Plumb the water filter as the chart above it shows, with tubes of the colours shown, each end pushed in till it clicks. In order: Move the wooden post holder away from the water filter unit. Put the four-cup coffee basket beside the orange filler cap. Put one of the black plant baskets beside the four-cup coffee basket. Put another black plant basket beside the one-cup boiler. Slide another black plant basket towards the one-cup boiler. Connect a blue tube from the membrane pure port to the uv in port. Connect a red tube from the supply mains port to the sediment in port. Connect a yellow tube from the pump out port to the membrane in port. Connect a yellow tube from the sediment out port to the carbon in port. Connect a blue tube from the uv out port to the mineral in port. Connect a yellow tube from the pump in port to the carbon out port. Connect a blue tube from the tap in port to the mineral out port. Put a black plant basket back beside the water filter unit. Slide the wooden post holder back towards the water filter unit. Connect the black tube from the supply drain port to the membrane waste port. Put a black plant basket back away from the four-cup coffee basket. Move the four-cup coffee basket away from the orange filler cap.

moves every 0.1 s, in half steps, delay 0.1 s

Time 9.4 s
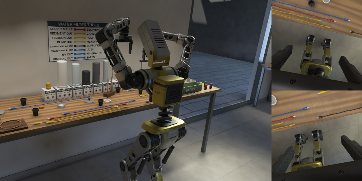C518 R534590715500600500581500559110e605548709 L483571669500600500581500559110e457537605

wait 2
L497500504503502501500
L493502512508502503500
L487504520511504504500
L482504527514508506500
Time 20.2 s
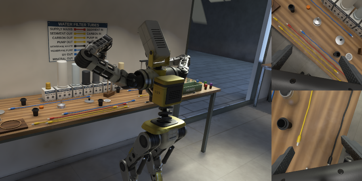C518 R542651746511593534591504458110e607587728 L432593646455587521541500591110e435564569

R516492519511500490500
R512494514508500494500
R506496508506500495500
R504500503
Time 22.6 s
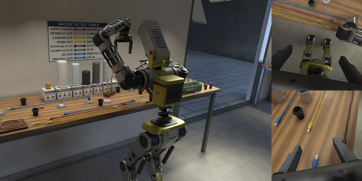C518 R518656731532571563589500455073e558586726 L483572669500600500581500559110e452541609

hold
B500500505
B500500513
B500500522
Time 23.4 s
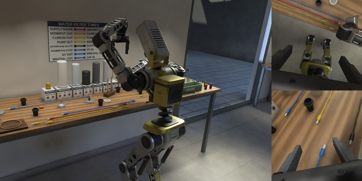C518 R505656727524571566594500465073e548586727 L477572662500600500573500568110e453541599

R499500498500498500500 L499500498 B500500561
B500500566
R498500501 B500500571
B500500575
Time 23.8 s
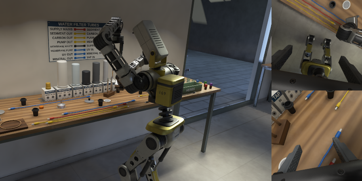C518 R484656716511571570599500484073e528586724 L469572647500600500559500581110e457541582

B500500578
B500500579
B500500580
B500500580
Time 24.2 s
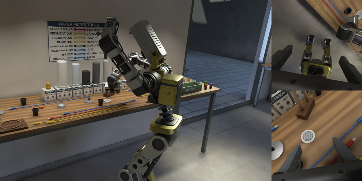C518 R461656698494571570600500509073e502586716 L464572627500600500538500593110e468541561

B500500579
B500500576
B500500573
B500500569
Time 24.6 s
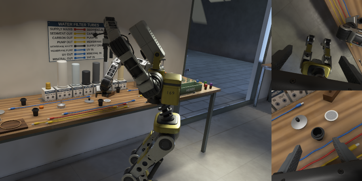C518 R444656675477571567595500532073e479586702 L464572606500600500515500599110e483541544

B500500564
B500500557
B500500550
B500500543
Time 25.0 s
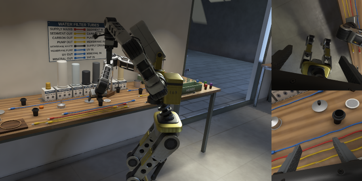C518 R435656654465571561587500549073e463586687 L467572590500600500496500600110e499541532

R501500502 B500500536
B500500527
B500500518
R501500502 L499500503 B500500509
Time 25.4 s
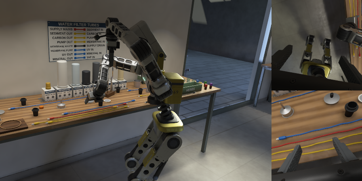C518 R432656643459571558582500557073e456586677 L469572583500600500486500599110e508541527

B504500502
R501500502500502500500 B515500499
B530500499
R495504498 B543500500
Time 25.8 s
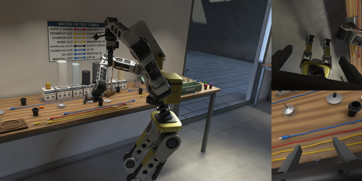C518 R428656641459571557581500558073e452586675 L466571581500600500485500599110e507541526

B552500500
B557500500
B558500500
B554500500
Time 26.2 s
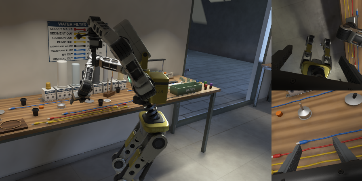C518 R407656638459571557581500558073e431586672 L446571578500600500485500599110e486541523

B546500500
L503498501 B535500500
B521500500
B507500499
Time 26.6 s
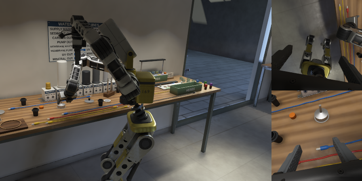C518 R385657635459571557582500558073e410586669 L423572575500600500485500599110e465541520

B500500494
B500500486
B504500476
R498502501 B507500467
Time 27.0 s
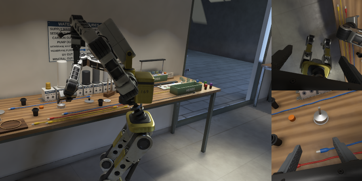C518 R386656638461571559583500556073e409586670 L422571577500600500488500599110e461541521

B509500459
R501500502 B510500451
R501500502 L499500503 B512499444
B513499438
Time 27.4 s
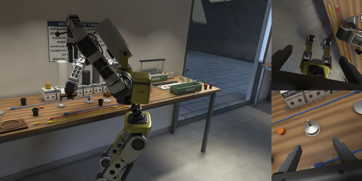C518 R387656654469571563590500544073e414586681 L415571588500600500501500600110e447541526

R499500503 B513499433
L500500500500502500500 B514499428
B515499424
B515499422
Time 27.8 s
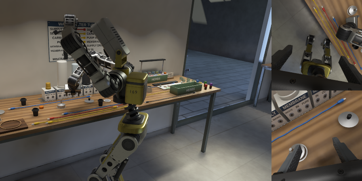C518 R393656677483571568597500524073e425586698 L406571607500600500523500597110e425541539

B515499421
B516499420
B516499421
B515499422
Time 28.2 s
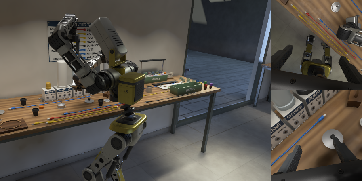C518 R406656702500571570600500499073e443586713 L402571630500600500546500589110e404541560

R502500499 B514499425
B514499429
B513499434
B512499440
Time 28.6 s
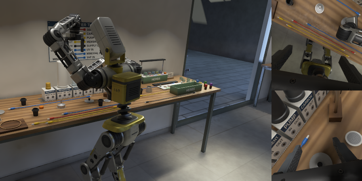C518 R423656721516571569597500477073e462586724 L403571652500600500565500576110e389541583

B511499446
B509500453
R497500499 B507500461
B506500470
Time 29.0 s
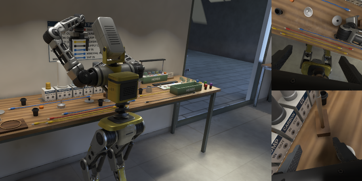C518 R438656731527571565592500462073e477586729 L407572667500600500576500564110e382541603

L499500498 B504500478
B502500487
L499500498500498500500
hold
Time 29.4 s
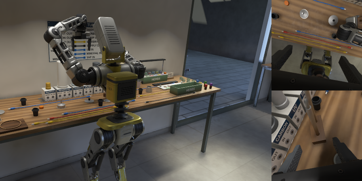C518 R443656735531571563590500456073e484586730 L409572672500600500580500560110e379541611

L499500498
R498500501
hold
hold
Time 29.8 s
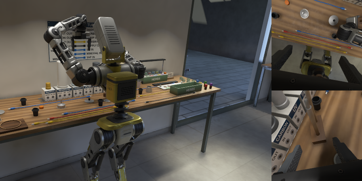C518 R443656734531571564590500456073e484586730 L409572672500600500579500561110e379541611

R504512507
R509526513
R516546523
R519560533500502500500
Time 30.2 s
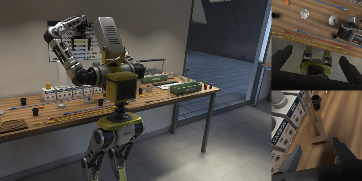C518 R444660737531571563590500456073e484588731 L409572672500600500579500561110e379541611

R520558537
R519548535
R517542534
R516538532
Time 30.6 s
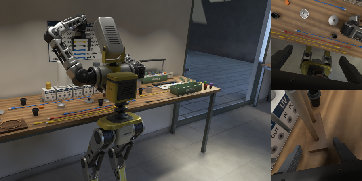C518 R449672744532571563590500456073e487594732 L409571672500600500579500561110e379541611

R513530527
R510522520
R507512510
hold
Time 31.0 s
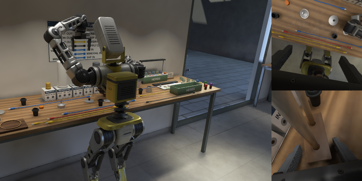C518 R451678750531571563590500456073e490598733 L409572672500600500579500561110e379541611

hold
R498500501502500499493
hold
R500500500500500500493
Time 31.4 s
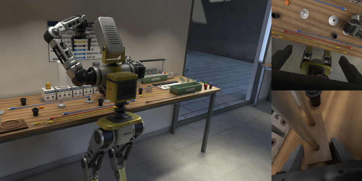C518 R451679750532570564590500456066e490598733 L409572672500600500579500561110e379541611

hold
R500498500500500500493
hold
R500500500500500500493
